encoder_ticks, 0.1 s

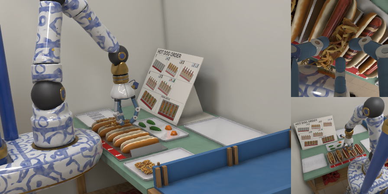R joints -54 12 -43 136 14 36 89, 354 72 86, 0 0 -100, 1 -100 0, 33, tips 0 -26 147, 20 13 146, -19 13 146. Torso joints 547. Base. Camera -301 -1544 609, 41 88 -24, 89 -44 -9
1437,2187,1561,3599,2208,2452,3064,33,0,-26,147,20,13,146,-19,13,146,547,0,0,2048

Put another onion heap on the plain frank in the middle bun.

1436,2214,1582,3595,2240,2436,3066,18,0,-19,145,15,9,144,-16,9,144,547,0,0,2048
